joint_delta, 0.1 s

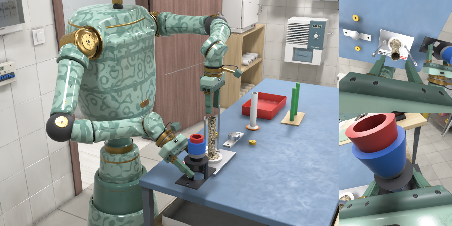R joints 24 47 -51 113 12 -66 86, 509 -245 86, 83 0 -55, 0 -100 0, 75. L joints 98 1 -98 74 128 -100 103, 470 -44 222, 0 0 -100, 0 -100 0, 54. Torso joints 421. Base. Camera 1056 -1315 753, -48 80 -37, 86 51 -2

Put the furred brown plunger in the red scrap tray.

R500500500501500500500490 L474498492496469521492500 B500500500
